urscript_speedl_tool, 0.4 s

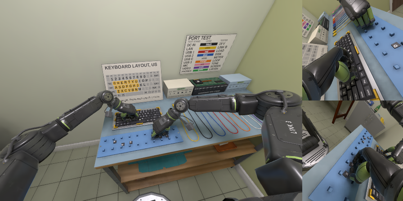R 51 517 303, 0 100 1, -94 0 -33, 7, tips 17 31 107, 18 63 108, 6 43 75, -10 40 67, -21 39 59. L -127 508 408, 0 100 -1, -97 0 -23, 4, tips 18 -33 107, 19 -59 108, 6 -45 63, -10 -43 56, -22 -42 51. Base. Camera 516, 0 64 77, 100 0 0

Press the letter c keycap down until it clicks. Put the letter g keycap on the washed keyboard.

speedl(in_tool([-0.001, 0.000, 0.005, 0.00, 0.00, 0.00]), a=5) # right
rq_move(250) # right
set_thumb([0.000, -0.002, -0.001]) # right
set_index([0.001, -0.008, 0.000]) # right
set_middle([0.000, 0.000, 0.000]) # right
set_ring([0.000, 0.000, 0.000]) # right
set_little([0.000, 0.000, 0.000]) # right
speedl(in_tool([0.000, 0.001, -0.001, 0.00, 0.00, 0.00]), a=5) # left
rq_move(219) # left
set_thumb([0.000, 0.022, 0.004]) # left
set_index([-0.003, -0.031, 0.004]) # left
set_middle([0.000, 0.001, 0.006]) # left
set_ring([0.000, 0.000, 0.004]) # left
set_little([0.000, 0.001, 0.005]) # left
set_base([0.000, 0.000, 0.000])
